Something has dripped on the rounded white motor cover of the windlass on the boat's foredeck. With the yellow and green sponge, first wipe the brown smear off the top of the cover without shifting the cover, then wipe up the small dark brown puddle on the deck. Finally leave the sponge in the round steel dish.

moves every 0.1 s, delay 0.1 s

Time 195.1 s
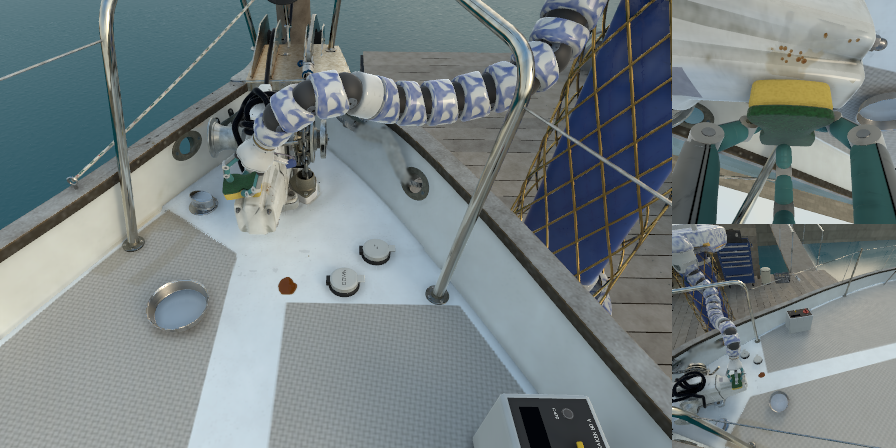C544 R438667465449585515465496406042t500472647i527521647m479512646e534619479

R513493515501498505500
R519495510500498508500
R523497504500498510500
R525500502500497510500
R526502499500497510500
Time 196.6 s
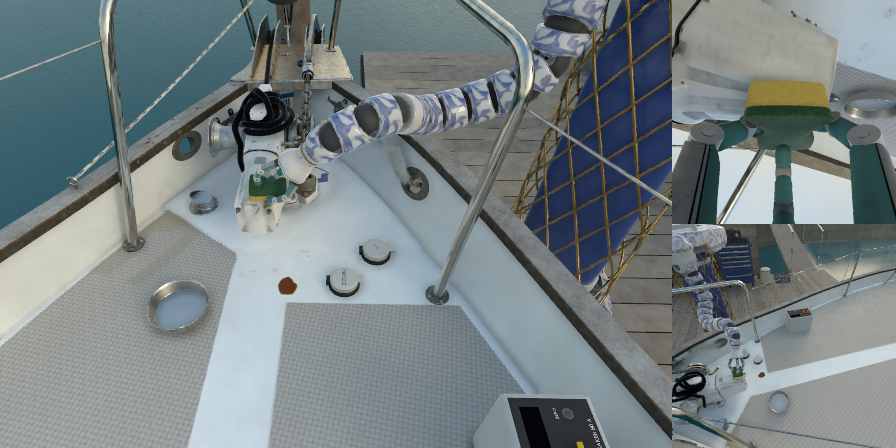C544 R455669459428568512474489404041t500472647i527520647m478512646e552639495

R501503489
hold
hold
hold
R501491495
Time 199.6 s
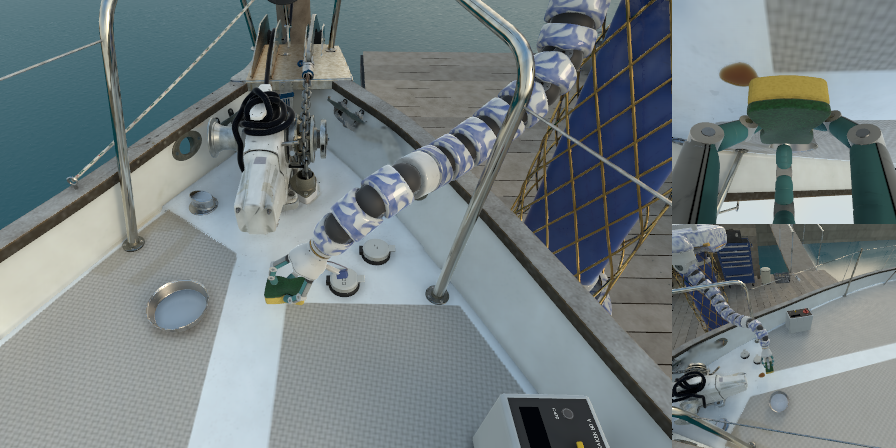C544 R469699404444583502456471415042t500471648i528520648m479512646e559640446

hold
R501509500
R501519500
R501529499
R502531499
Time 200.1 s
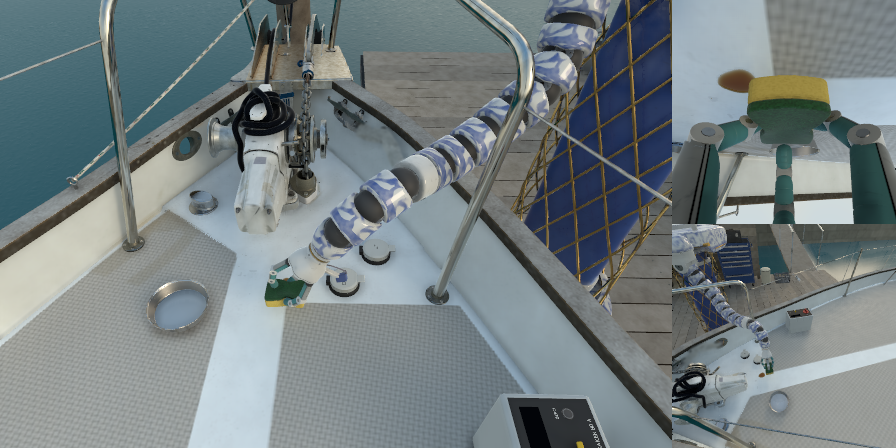C544 R468706404444583502456471415042t500471648i528520648m479512646e560642445

R502531500
R502525500
R502517506
R501508513
R501502518
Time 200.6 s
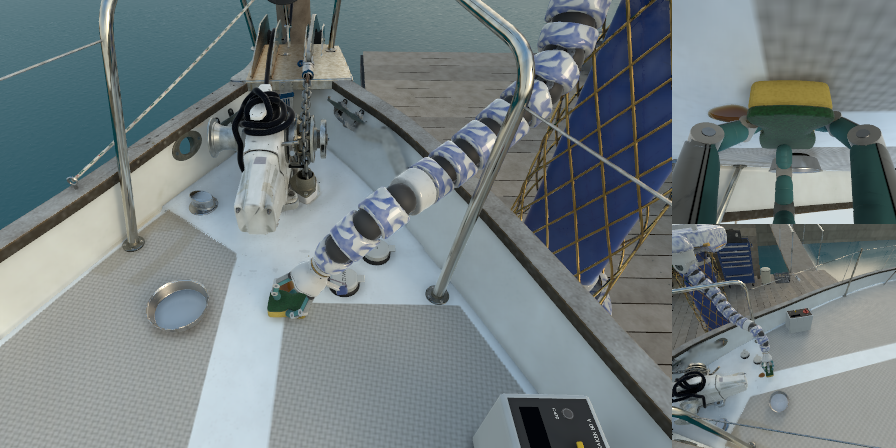C544 R469716406444583501456471415042t500473647i527522647m479513646e561646445

R501501521
R502502521
R501501521
R501501521
R501501521
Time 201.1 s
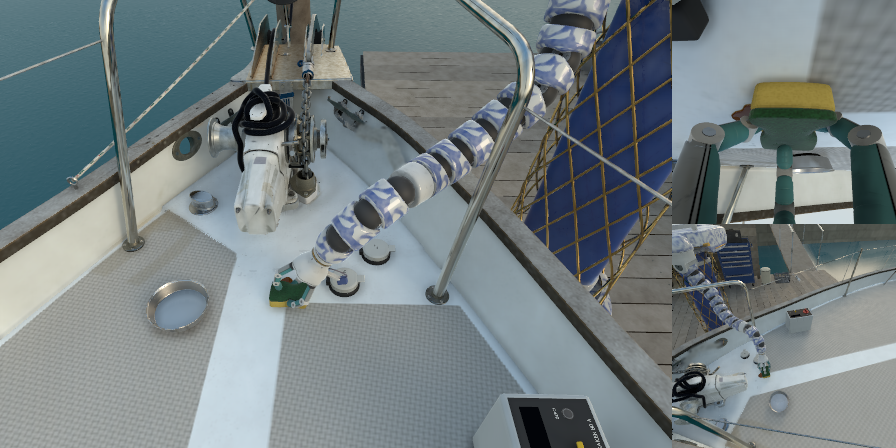C544 R469716414444583501456471415042t500473647i527522647m479513646e561650455

R502501521
R501501521
R501501522
R500500521
R497500520
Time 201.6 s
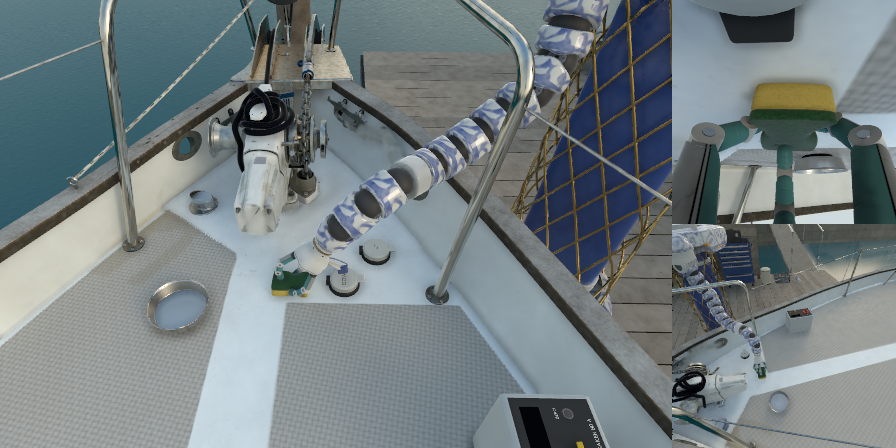C544 R470716423444583501456471415042t500473647i527522647m479513646e561654465

R493500518
R489501512
R486501506
R487501498
R490500490
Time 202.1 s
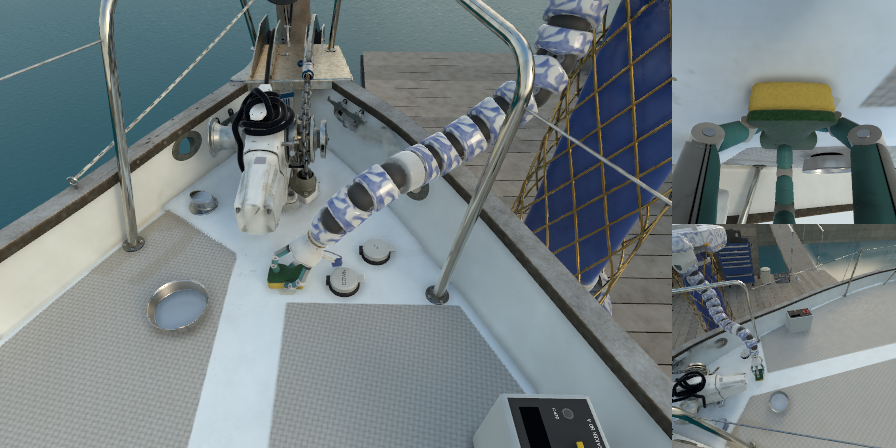C544 R465716427444583501456471415042t500473647i527521647m479513646e558652466

R494500484
R497500481
R500500481
R501500482
R501500487
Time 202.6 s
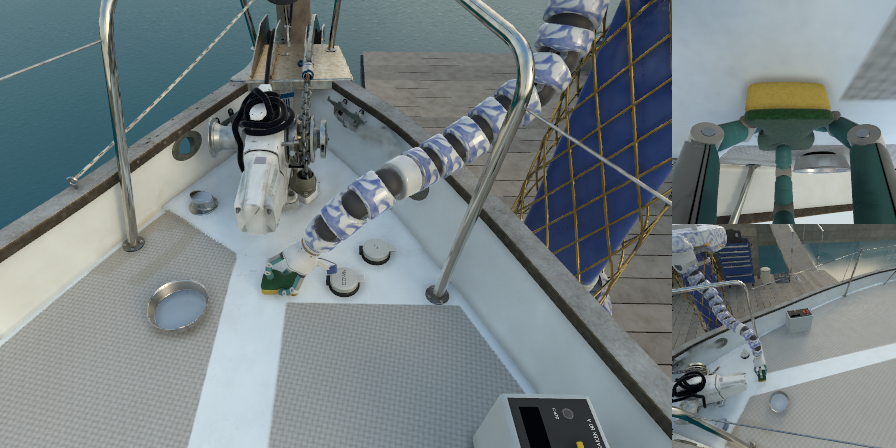C544 R463716420444583502456472415042t500472647i527520647m478512646e556649458

hold
hold
hold
hold
R499489499
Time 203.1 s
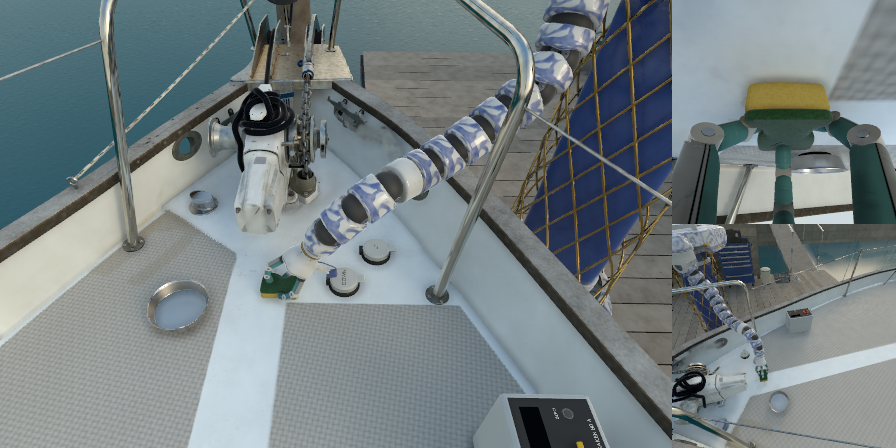C544 R463716418444583502456472415041t500472647i527520647m478512646e556648455

R495477500500499501500
R485465503499496504500
R476460507498491507500
R467460509497487509500
R460459507497485511500
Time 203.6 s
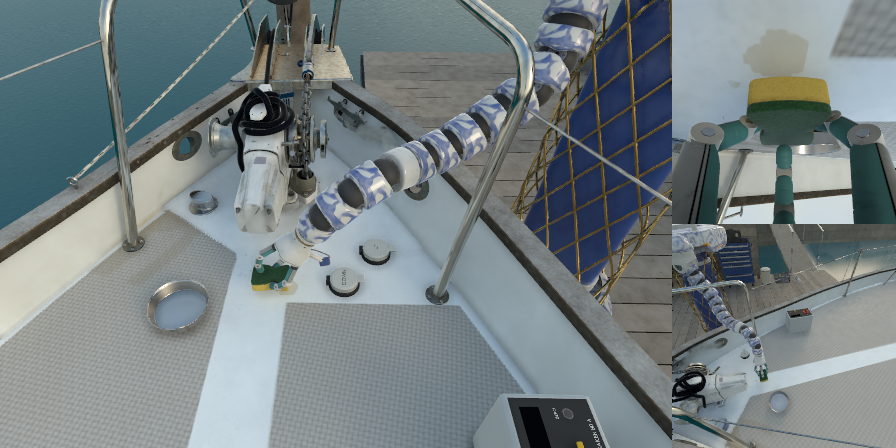C544 R454703420439579495466467412042t500472648i528520648m479512646e553645462

R457460503497484512500
R457460500497485512500
R458459497497486511500
R460457494497487510500
R463455490497488509500
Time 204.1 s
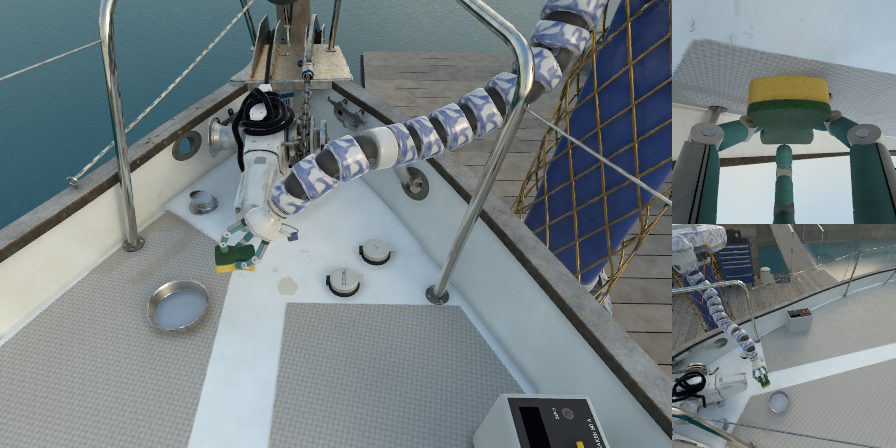C544 R434684419430567477493460408042t500472648i528520648m479512646e543639468

R465453488498489508500
R468452487498491507500
R471452485498492506500
R473448482498493506500
R475449483499494505500
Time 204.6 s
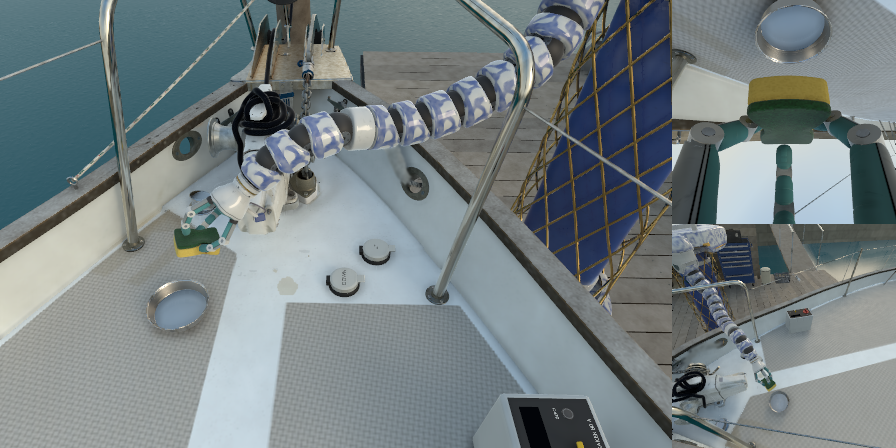C544 R419663412427559464510458410042t500472648i528520648m479512646e531625465

R477448481499495504500
R479448480499495503500
R481447479499496503500
R484452481500497503500
R487458483500498502500e486454484
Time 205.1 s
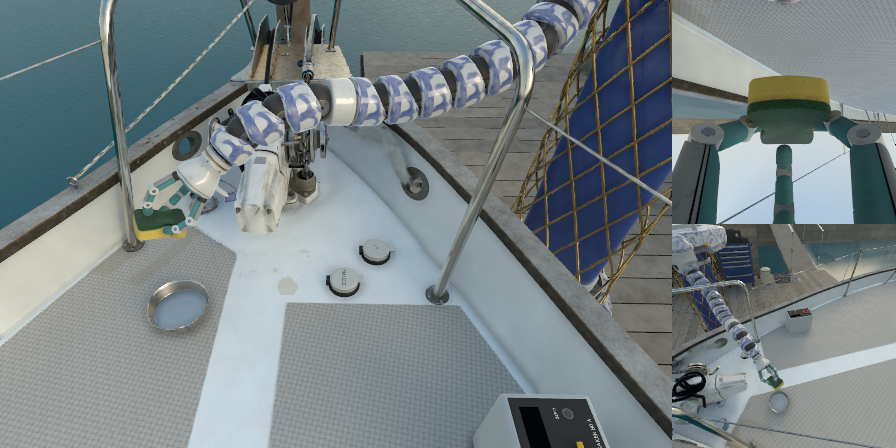C544 R408640403427554458519457411042t500472648i528520648m479512646e522605458

R490467488500498501500e489460489
R496479492e493474494
Re497488498
hold
R501499500
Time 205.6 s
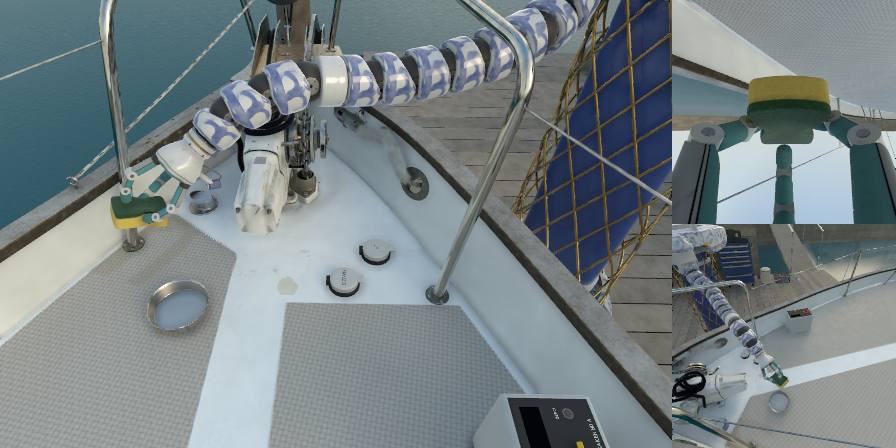C544 R406631400427554457521458412042t500472648i528520648m479512646e519595455

R501499500
hold
R502501500
R502505500e500506499
R502511500e499512499
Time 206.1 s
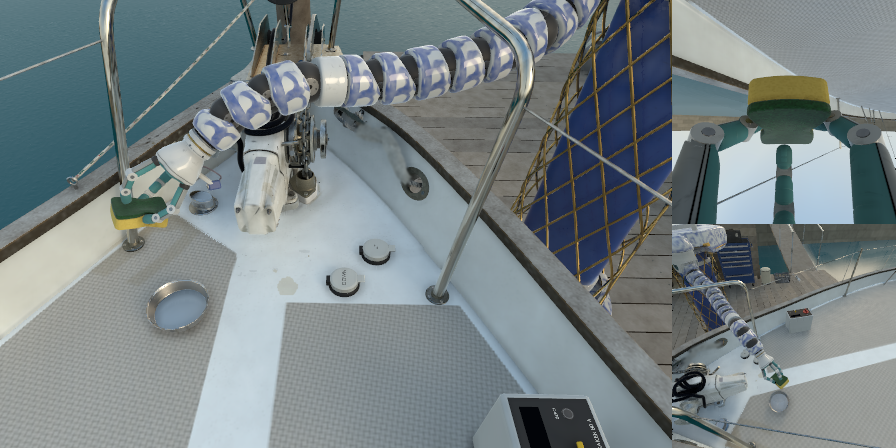C544 R405632400427554457521458412042t500472648i528520648m479512646e519596455

R501517500e499517500
R501520500e499521500
R501525500e499525500
R502530500e499528500
R501533500e499529500
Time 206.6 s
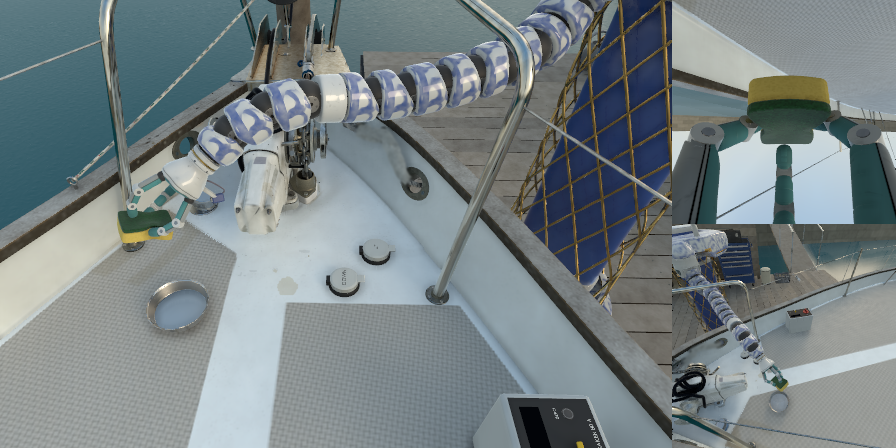C544 R405643400427554457521458412042t500472648i528520648m479512646e519607455

R502530500e499528500
R501527500e499526500
R502524500e500525499
R501525500e499525499
R502525499e499525499
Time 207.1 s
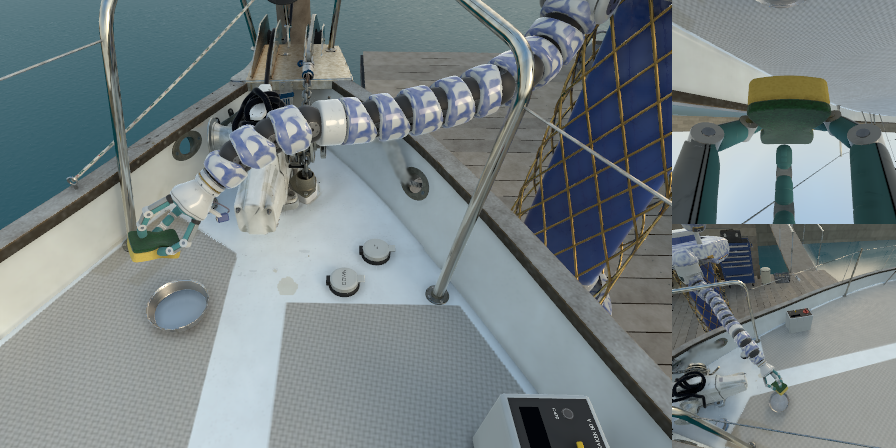C544 R406657400427554457521458412042t500472648i528520648m479512646e519620455

R501525500e499525499
R501524500e499525499
R501525500e499525500
R501525500e499525499
R502525500e500525499
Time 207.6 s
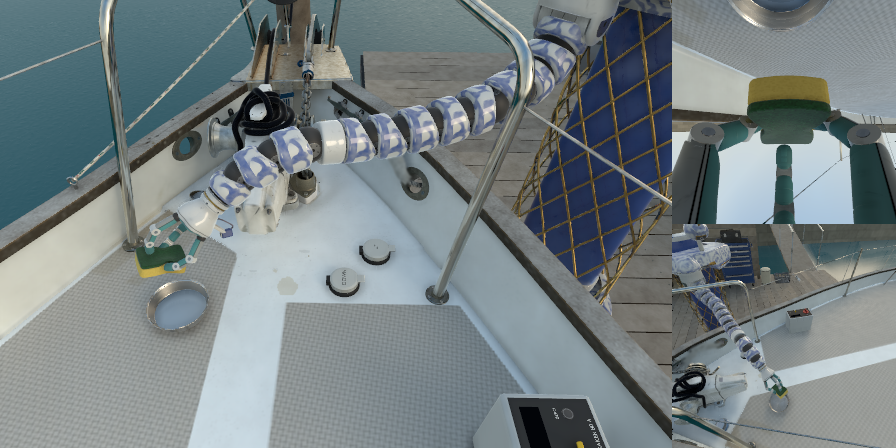C544 R405670400427554457521458412042t500472648i528520648m479512646e519632455

R501525500e500525499
R501525500e499525499
R501525500e499526500
R501525500e499526500
R501525500e499526500
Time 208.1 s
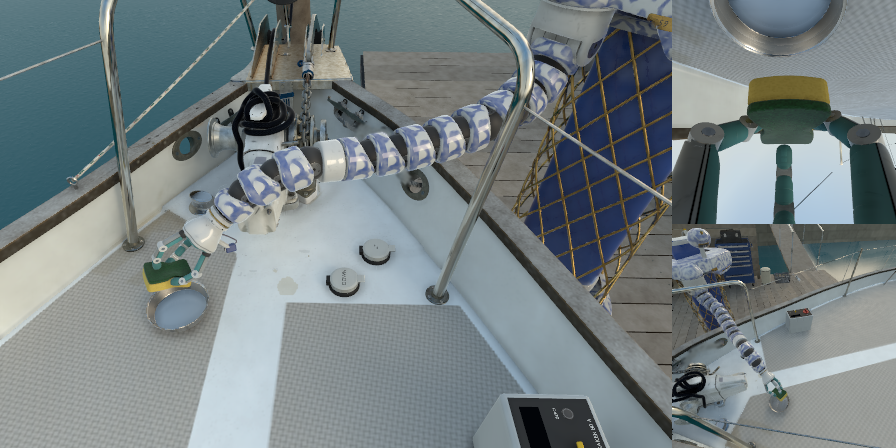C544 R406682400427554457521458412042t500472648i528520648m479512646e519645455

R501524500e500525499
R501521500e500523499
R502516500e500519499
R501510500
R501504500
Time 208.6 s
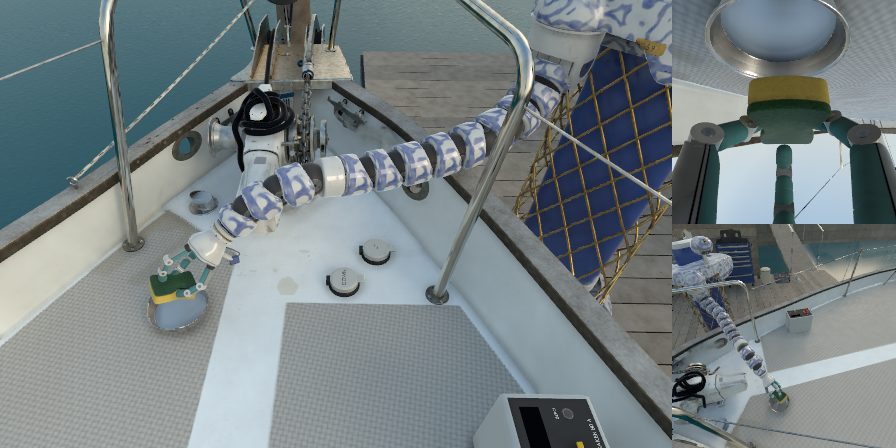C544 R406691399427554457521458412042t500472648i528520648m479512646e519655455

hold
hold
hold
hold
R499508501499500501500
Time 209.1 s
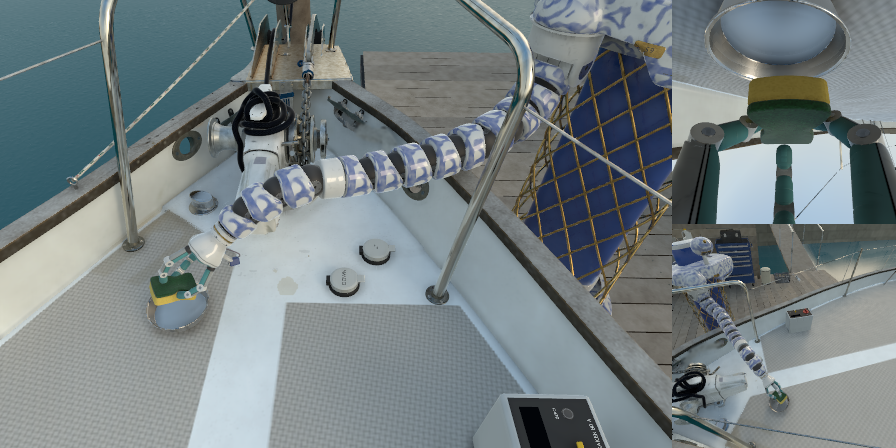C544 R406692400427554457521458412042t500472648i528520648m479512646e519655455

R497518503
R497528503
R499529501
R500528501500500501500
R501525500
